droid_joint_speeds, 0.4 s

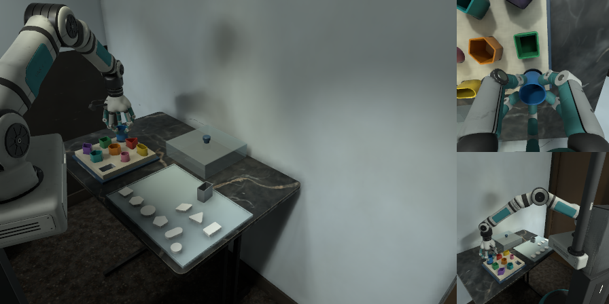R joints -64 58 69 0 53 13, 351 604 837, 0 0 -100, 63 78 0, 42, tips 0 -30 146, 28 -9 146, 17 23 146, -17 23 146, -29 -9 146. Torso joints 681. Base. Camera 255 -662 1455, 37 77 -51, 91 -41 4

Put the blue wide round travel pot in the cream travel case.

[0.00, 0.04, -0.04, 0.02, 0.02, -0.01, 0.82, 0.000, 0.000, 0.000, 0.000, 0.000, 0.000, 0.000, 0.000, 0.000, 0.000, 0.000, 0.000, 0.000, 0.000, 0.000, 0.000, 0.000, 0.000, 0.000]
